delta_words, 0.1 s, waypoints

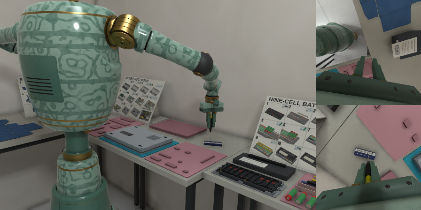R 274 402 1303, 2 100 -1, -96 1 -28, 14. L -584 307 1503, 0 100 1, -25 -1 97, 22. Base. Camera 506, 0 22 97, 100 -1 0

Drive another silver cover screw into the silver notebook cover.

R up 1 tipaway 0 close 13 L near 1 tipaway 0 B500500500
